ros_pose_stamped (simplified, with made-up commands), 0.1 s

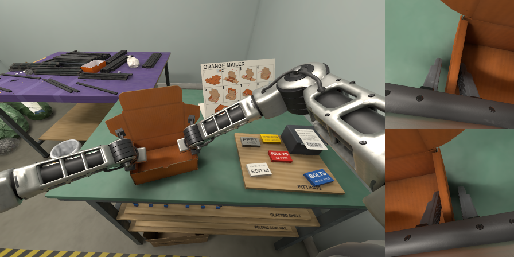R 531 -125 24, 52 -7 -85, 3 -99 10, 30. L 523 117 24, 51 9 -86, 1 -100 -9, 28. Base. Head -15 43. Camera 114 -21 526, 72 -19 -67, -26 -97 0
right_pose: {position: {x: 0.5313, y: -0.1254, z: 0.0244}, orientation: {x: 0.963, y: 0.027, z: 0.266, w: 0.042}}
right_gripper: {position: 0.0300}
left_pose: {position: {x: 0.5225, y: 0.1169, z: 0.0244}, orientation: {x: -0.963, y: 0.009, z: -0.265, w: 0.047}}
left_gripper: {position: 0.0284}
base: {forward: 0.0000, left: 0.0000, turn_left: 0.000}
head: {pan: -0.263, tilt: 0.743}

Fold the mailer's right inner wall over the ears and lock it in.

right_pose: {position: {x: 0.5317, y: -0.1230, z: 0.0283}, orientation: {x: 0.959, y: 0.014, z: 0.283, w: 0.018}}
right_gripper: {position: 0.0260}
left_pose: {position: {x: 0.5275, y: 0.1139, z: 0.0273}, orientation: {x: -0.960, y: -0.003, z: -0.280, w: 0.022}}
left_gripper: {position: 0.0254}
base: {forward: 0.0000, left: -0.0001, turn_left: 0.000}
